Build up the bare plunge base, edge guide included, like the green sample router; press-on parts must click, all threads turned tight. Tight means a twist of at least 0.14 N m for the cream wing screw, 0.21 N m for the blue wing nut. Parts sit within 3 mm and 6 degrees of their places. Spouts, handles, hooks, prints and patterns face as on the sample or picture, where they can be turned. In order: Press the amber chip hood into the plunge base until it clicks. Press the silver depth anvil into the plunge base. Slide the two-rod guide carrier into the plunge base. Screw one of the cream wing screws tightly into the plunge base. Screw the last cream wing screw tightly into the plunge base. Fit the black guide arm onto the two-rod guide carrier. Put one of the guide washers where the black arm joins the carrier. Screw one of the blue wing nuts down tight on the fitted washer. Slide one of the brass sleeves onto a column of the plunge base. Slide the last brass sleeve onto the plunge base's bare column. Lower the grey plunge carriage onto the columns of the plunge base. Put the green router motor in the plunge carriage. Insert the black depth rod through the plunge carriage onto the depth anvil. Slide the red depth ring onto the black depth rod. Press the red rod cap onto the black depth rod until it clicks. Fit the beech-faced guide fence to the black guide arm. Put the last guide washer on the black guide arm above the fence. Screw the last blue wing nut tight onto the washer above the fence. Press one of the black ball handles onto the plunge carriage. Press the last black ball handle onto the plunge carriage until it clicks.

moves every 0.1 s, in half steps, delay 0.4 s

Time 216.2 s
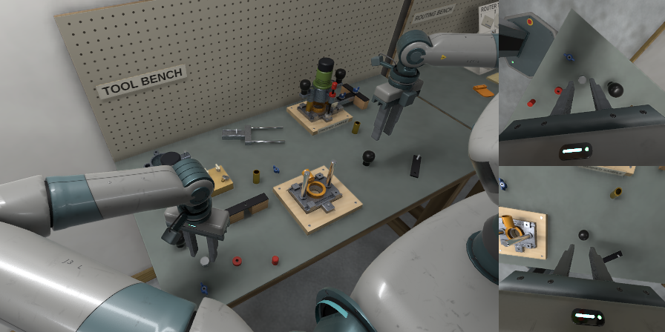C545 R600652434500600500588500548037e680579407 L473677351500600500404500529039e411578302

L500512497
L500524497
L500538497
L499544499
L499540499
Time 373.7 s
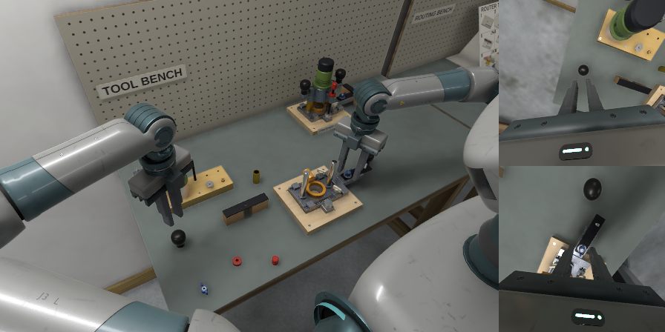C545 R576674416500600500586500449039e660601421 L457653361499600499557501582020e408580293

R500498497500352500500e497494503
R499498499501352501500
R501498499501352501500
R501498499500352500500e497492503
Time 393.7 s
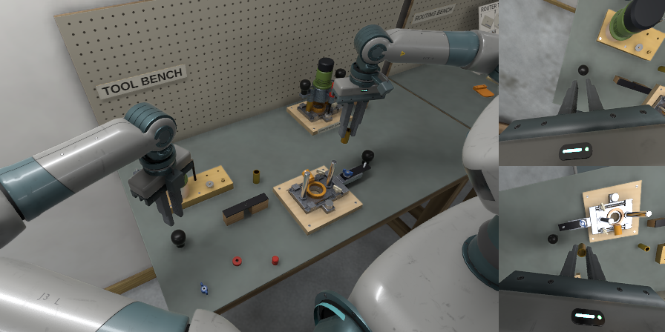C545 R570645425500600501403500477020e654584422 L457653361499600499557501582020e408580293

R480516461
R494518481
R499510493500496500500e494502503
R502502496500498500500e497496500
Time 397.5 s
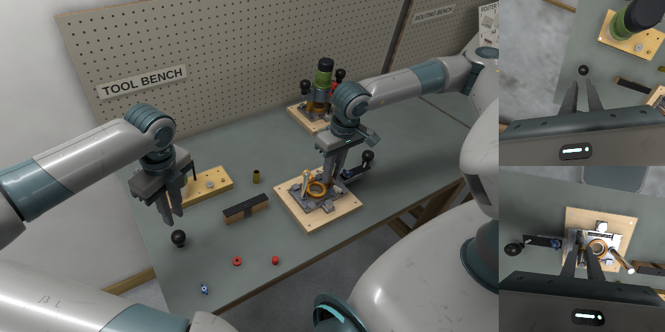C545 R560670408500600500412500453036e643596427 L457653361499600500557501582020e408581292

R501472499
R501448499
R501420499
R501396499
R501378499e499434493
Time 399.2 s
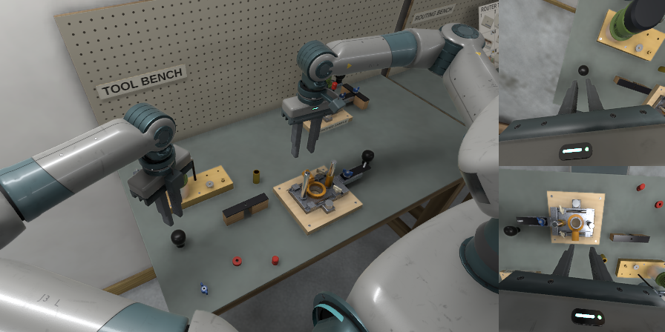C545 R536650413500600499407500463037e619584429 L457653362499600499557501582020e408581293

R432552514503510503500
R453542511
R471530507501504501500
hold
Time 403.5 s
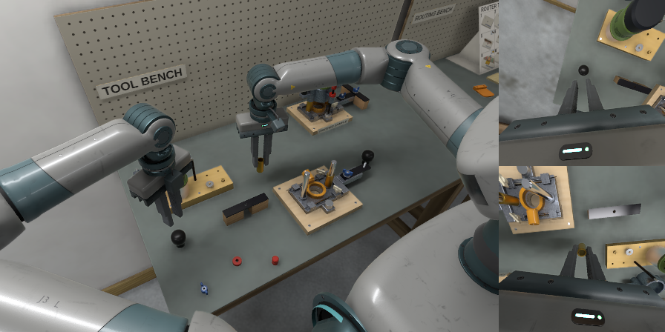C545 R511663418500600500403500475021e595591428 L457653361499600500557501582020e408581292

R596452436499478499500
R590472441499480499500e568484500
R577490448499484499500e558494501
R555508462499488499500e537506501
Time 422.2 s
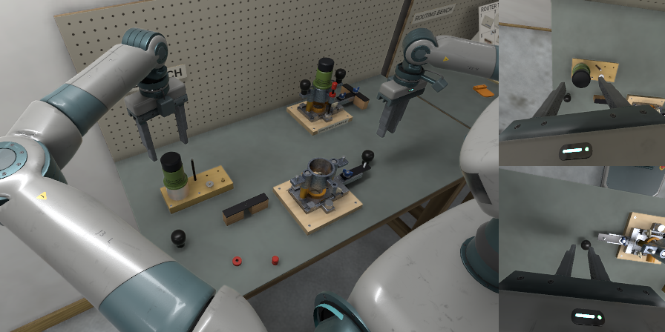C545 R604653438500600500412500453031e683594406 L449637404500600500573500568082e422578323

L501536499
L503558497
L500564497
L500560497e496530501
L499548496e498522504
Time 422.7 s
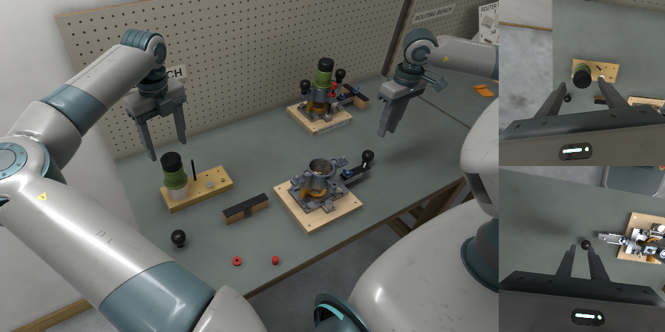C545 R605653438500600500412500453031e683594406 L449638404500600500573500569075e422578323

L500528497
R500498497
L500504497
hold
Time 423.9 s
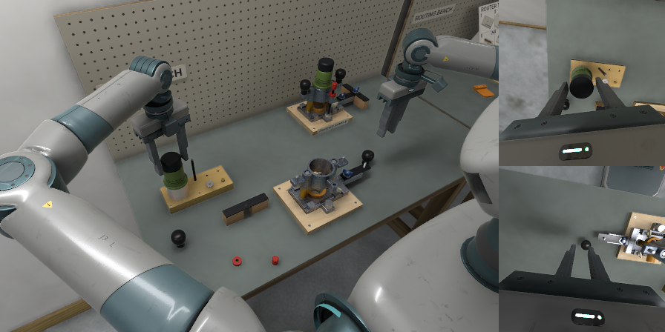C545 R605653438500600500412500453031e683594406 L450652404500600500573500568055e421585323

hold
hold
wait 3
L501482499
L501460499
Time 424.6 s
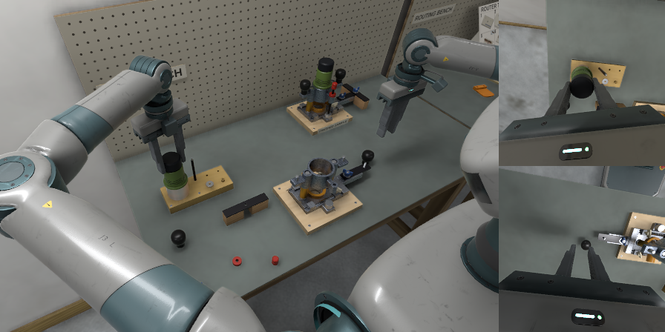C545 R604653438500600500412500453031e683594406 L450652404500600500573500568053e421585323

L503426497
L509390497
L530362497501500501500e524436514
L555360495e532428520
L581374496e539430527
L601394497e543438531
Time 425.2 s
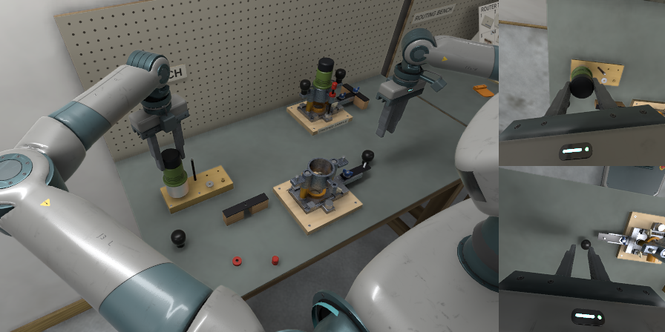C545 R604653438500600499412500453031e683594406 L450645404501600500573500568053e422582323

L615412497e548450540
L623424495e552452542
L629438495e558458547
L633448494e560460548
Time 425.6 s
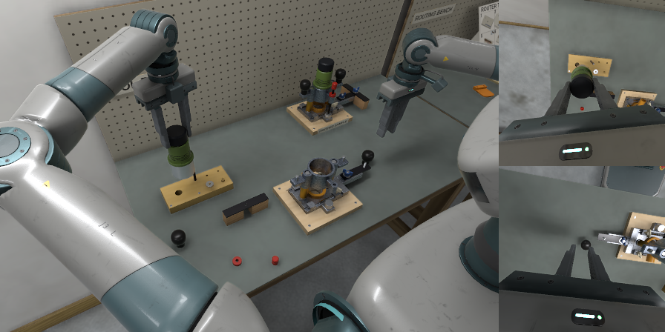C545 R604653438500600500412500453031e683593406 L461625404500600500573500568053e427571326

L636456494e566462551
L638462493e570466552
L639468494e573470552
L639474494e579472553
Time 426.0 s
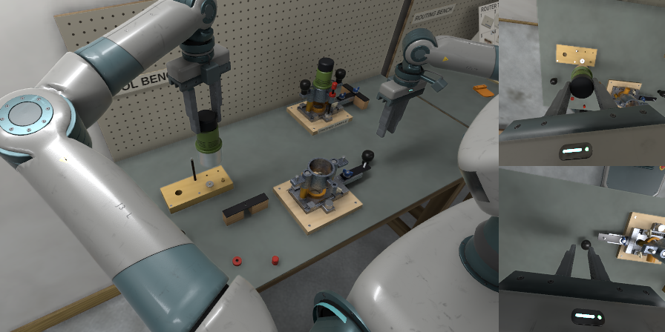C545 R604653438500600500412500453031e683594406 L481616404500600500573500568053e435564333

L639480494e583476554
L639486494e587478553
L639492494e591482552
L638498493500502500500e594488552
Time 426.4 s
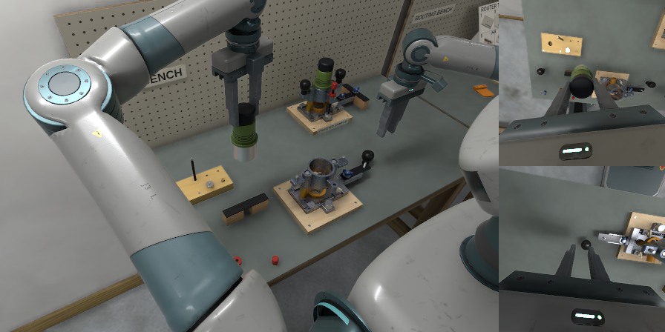C545 R604653438500600500412500453031e683593406 L504612403500600500573500568053e447559342

L635506492e596494550
L628514494e594498546
L612524494e581508540
L588530495e567512534
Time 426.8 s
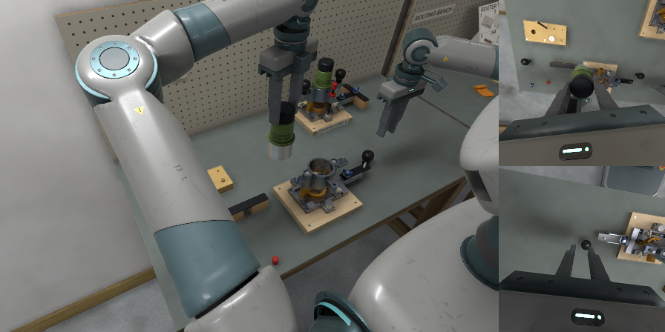C545 R605653438500600500412500453031e683593406 L524612403500600500573500568053e457556348

L558532495e543520526
L530528494e525518518
L512516495e511512509
Le507504505
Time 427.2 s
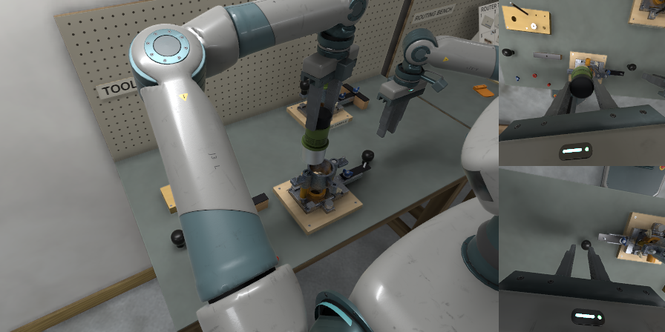C545 R605653438500600500412500453031e683593406 L546617403500600500574500568053e474556357

hold
hold
hold
L499490496
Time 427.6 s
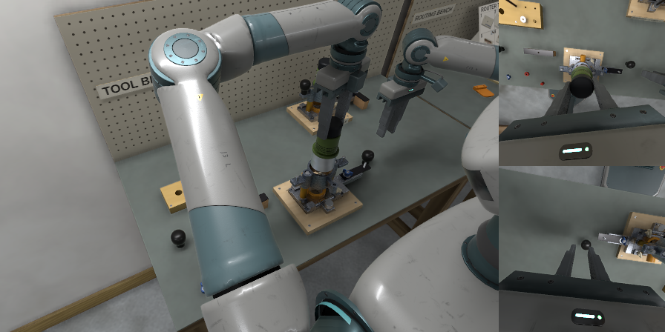C545 R604653438500600500412500453031e683593407 L550622403500600500574500568053e477558359

hold
L497490494
hold
hold
hold
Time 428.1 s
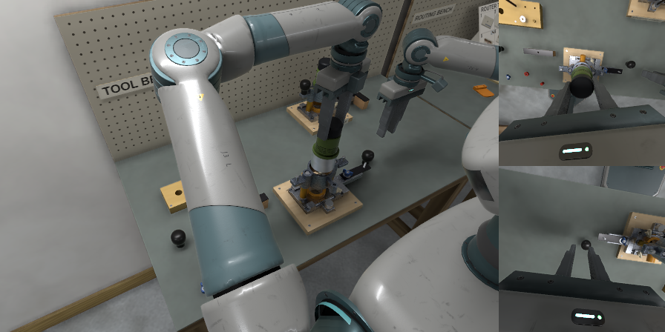C545 R605653438500600500412500453031e683593406 L550623403500600500574500568053e477558359

L500490494
L500494497
L500498497
L499500499
L499502496501500499500
L499500496
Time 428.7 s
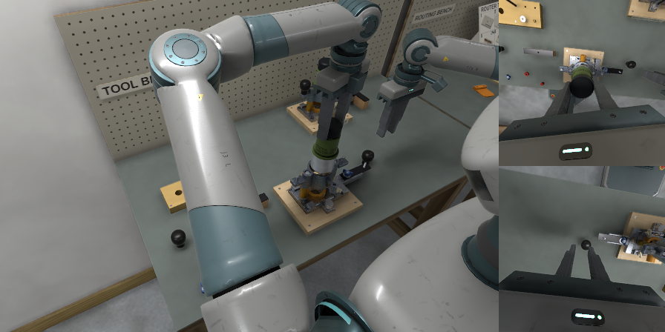C545 R605653438500600500412500453031e683593406 L550623403500600500574500568053e477559359

L499500496
L499498496
hold
hold
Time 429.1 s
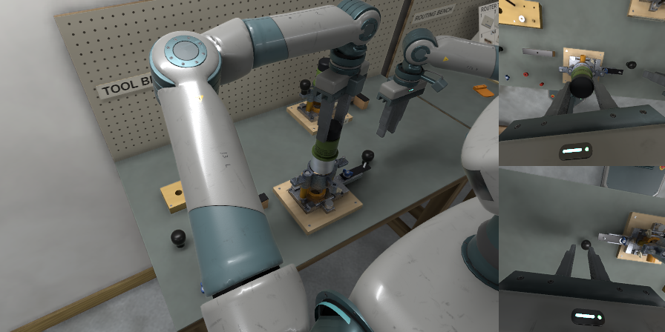C545 R605653438500600500412500453031e683593406 L550625403500600500574500568053e477560360

hold
hold
hold
hold
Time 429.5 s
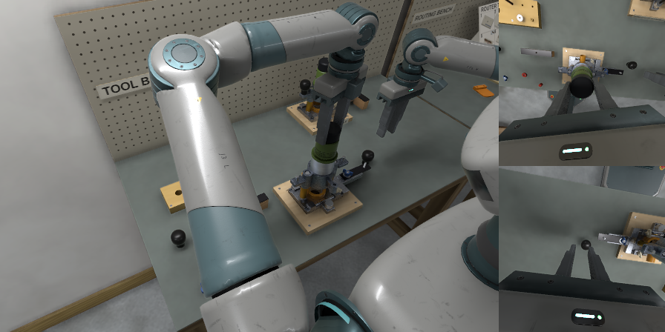C545 R604653438500600500412500453031e683593406 L550626403500600500574500568053e476561360

L499484496
hold
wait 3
L500506497e504508504
L500522497e504514507
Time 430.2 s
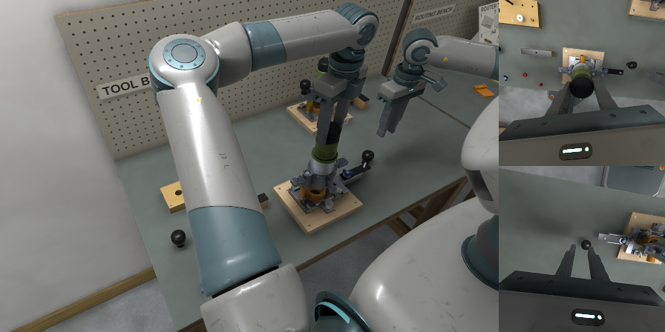C545 R605653438500600500412500453031e683593406 L550626403501600500574500568053e476561360

L499540496e501524510
L499542496e501526510
L500536494e501524510
L500524494e501518507
L500508494e501510504
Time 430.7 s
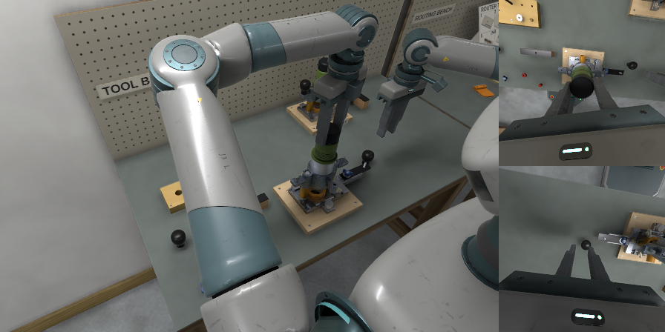C545 R605653438500600500412500453031e683593406 L550629403500600500574500568053e476562360

L500498494e503506503
Le504502502
hold
hold
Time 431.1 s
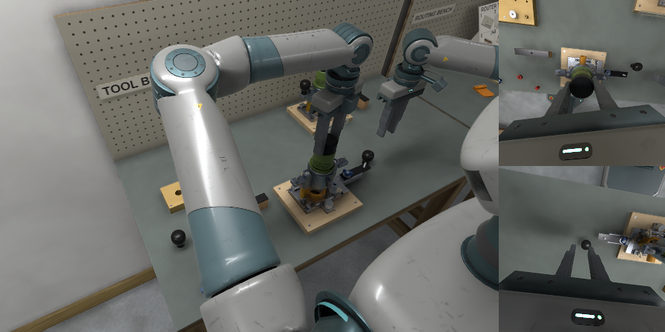C545 R604653438500600500412500453031e683593406 L550637403500600500574500568053e475566361

hold
L499498496500500500511
hold
L499500496
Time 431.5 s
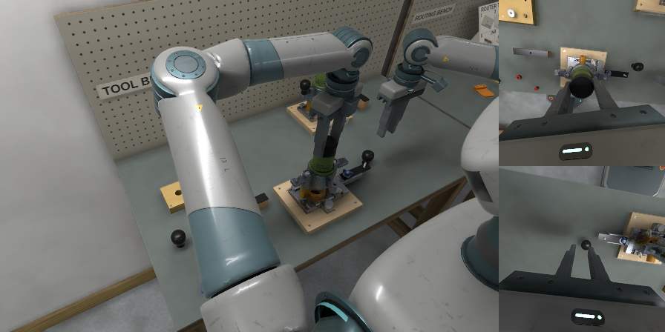C545 R605653438500600500412500453031e683594406 L550637403500600500574500568053e475566362

hold
L499494499
L499476499
L494450497e503472492
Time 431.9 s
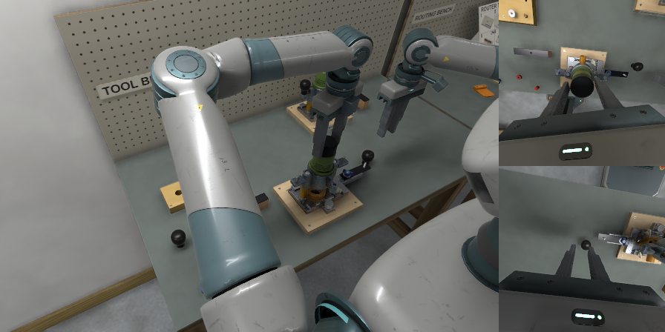C545 R605653438500600500412500453031e683594406 L550637403500600500574500568064e475566362

L489424497500496500500
L465424500501490501500
L429448506500482500500
L396478514500474500500
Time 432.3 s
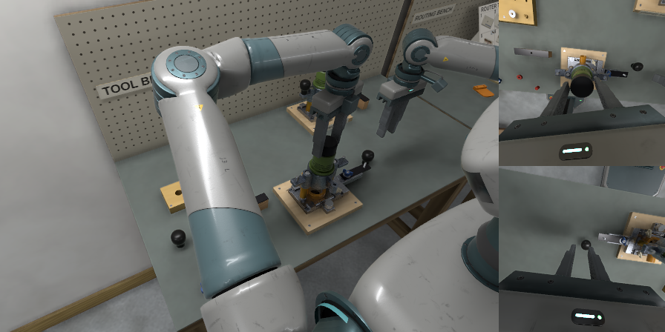C545 R604653438500600500412500453031e683594407 L550634403500600500574500568064e476565361

L376500516500470500500e421506464
L371510516500468500500
L372516515501468501500
L375518515500468500500
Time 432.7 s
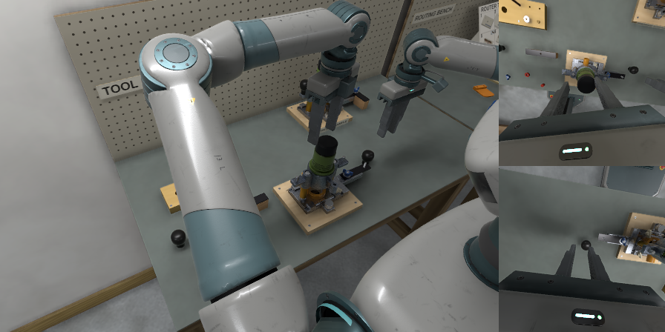C545 R605653438500600500412499453031e683593407 L541625404500600500568500574064e470560357

L375522515500468500500e431522463
L373524516500468500500e435520462
L372528515501468501500
L374530514501468501500
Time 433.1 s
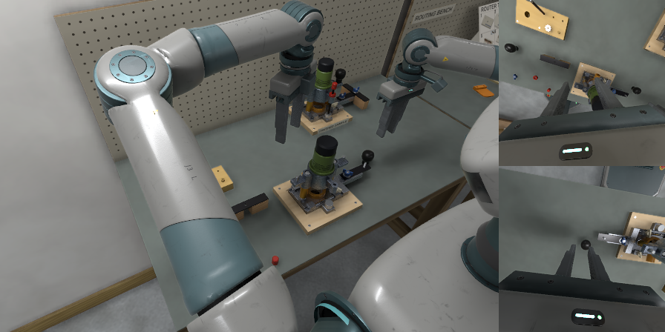C545 R604653438500600500412500453031e683594406 L520627407500600500553500585064e456562351

L375532515501468501500
L375534515500468500500
L376536517500468500500e457528471
L378540515500470500500
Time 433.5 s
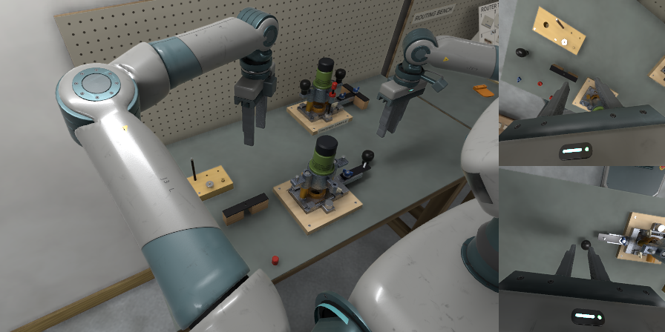C545 R604653438500600500412500453031e683594406 L500632410500600500537499593064e445566344

L382542514501470501500
L393546512501474501500
L406548511501476501500
L430544507501482501500
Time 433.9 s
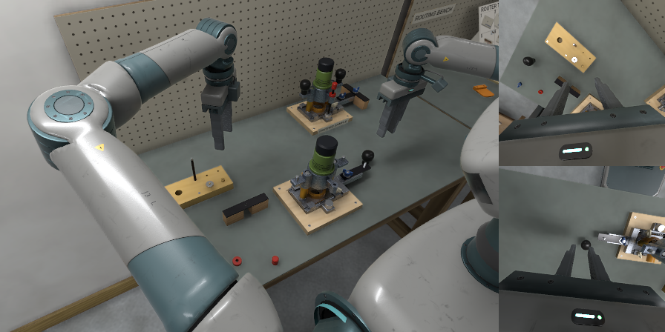C545 R604653438500600500412500453031e683594406 L480638414501600500520500598064e437570339

L453540505
L474530502501494501500
L487518498
hold
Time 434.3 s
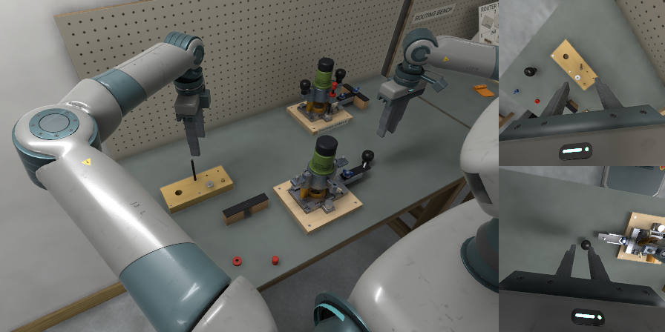C545 R604653438500600500412500453031e683594406 L465645416501600500507500600064e433575336

hold
L499498499500500500500
hold
hold
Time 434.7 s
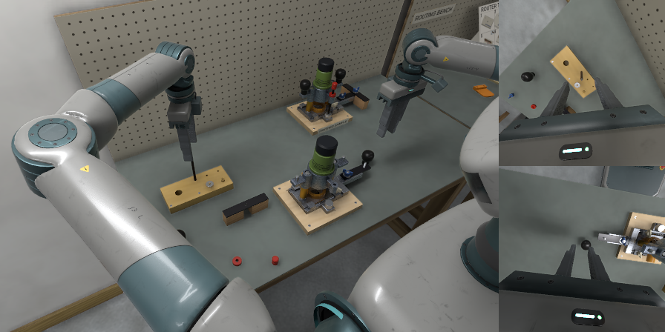C545 R605653438500600500412500453031e683594406 L461650416500600501503499600064e431579335

L500516497500500500461e504506507
L499534496e504514510
L499552496497500500500
L499558496
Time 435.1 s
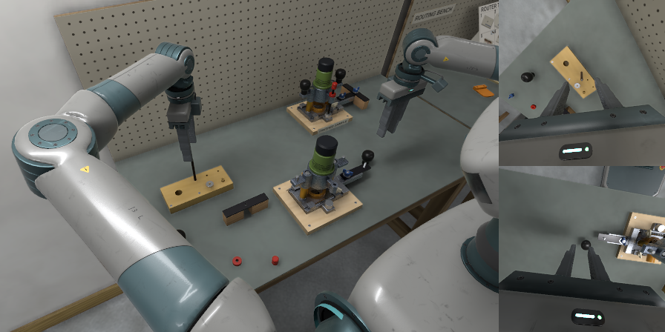C545 R605653438500600500412500453031e683594406 L461650417500600501503499600064e432579335

L499554499
L500544497
L500528497
hold
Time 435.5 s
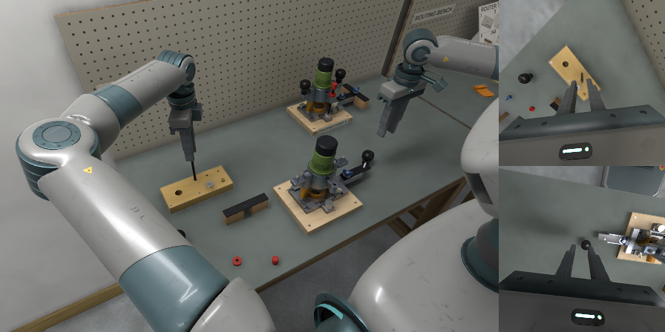C545 R605653438500600500412500453031e683594406 L460657416500600500503500600025e432582336

hold
hold
hold
hold
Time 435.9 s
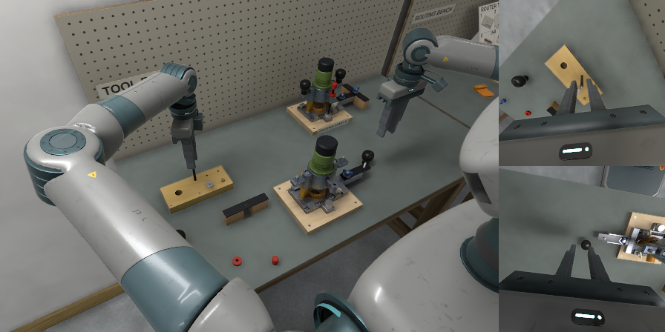C545 R604653438500600500412500453031e683594406 L460663416500600499503501600025e432585337

hold
hold
L499498499
hold
hold
hold
L500498497500500500475
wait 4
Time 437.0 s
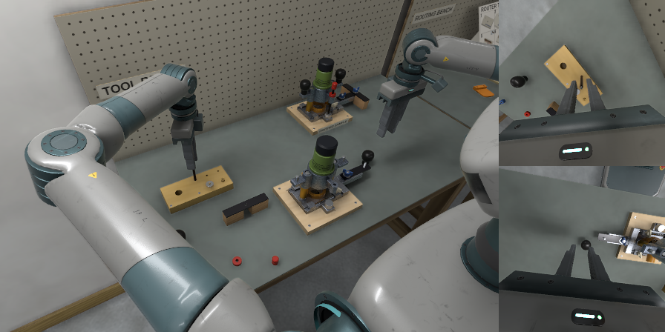C545 R605653438500600500412500453031e683594406 L460663417500600499503501600025e432585337

hold
L500480497
L500458497
L504424496e508460500
L512398492500504500500e511446498
L537384487501510499500e516438499
L563386480500516500500e521440502
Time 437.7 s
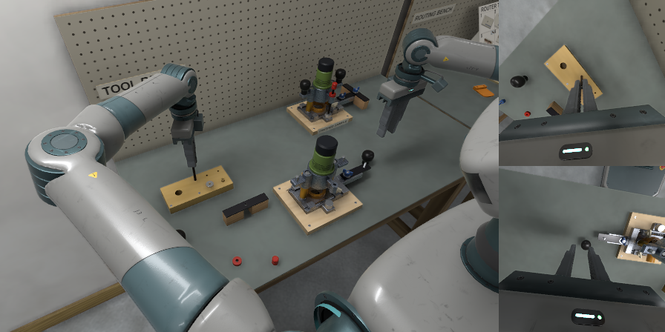C545 R604653438500600500412500453031e683594406 L460663417500600499503501600006e432585337

L589396472500520500500e527442508
L603406467500524500500e531448512
L613416466500526500500e536450516
L616424463500528500500e542454521
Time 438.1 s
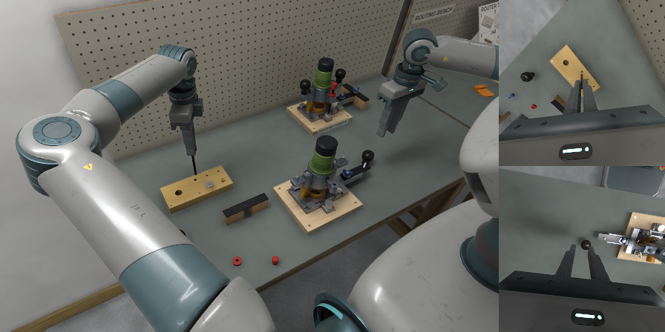C545 R604653438500600500412500453031e683594406 L462649416500600500505500600006e433577336

L620428462499528499500e546454523
L622432461499528499500e549456523
L623436462499528499500e554458526
L626438462500530500500
